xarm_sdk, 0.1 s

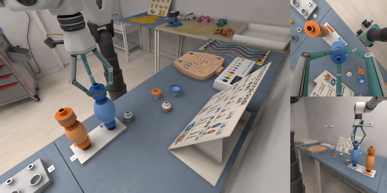R 444 -335 243, -1 0 -100, -26 97 0, 48, tips 0 -30 199, 27 14 199, -26 16 199. Base. Camera 844 -484 540, -54 52 -67, 73 68 -6
arm.set_servo_cartesian([443.9, -334.6, 243.4, 179.8, -0.3, -165.0])
arm.set_gripper_position(231)
arm.move_thumb(0.0, -30.0, 198.5)
arm.move_index(26.8, 14.4, 199.2)
arm.move_middle(-25.5, 16.0, 198.9)
base.move(0.0, 0.0, 0.0)

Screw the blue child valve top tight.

arm.set_servo_cartesian([443.5, -334.1, 244.0, 179.7, -0.3, -168.5])
arm.set_gripper_position(158)
arm.move_thumb(0.0, -20.0, 196.1)
arm.move_index(9.9, 8.7, 195.1)
arm.move_middle(-13.6, 4.9, 194.9)
base.move(-0.1, 0.1, 0.0)
